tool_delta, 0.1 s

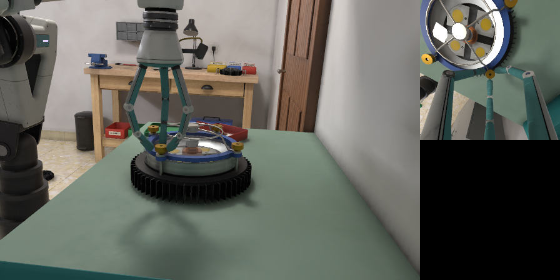R -84 190 611, 1 100 0, -2 0 -100, 27, tips 0 -20 199, 18 10 199, -18 10 199. Base. Camera 294, 1 28 96, 100 -4 0

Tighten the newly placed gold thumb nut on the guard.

R501500493500500440501i500500500m501500500 B500500500
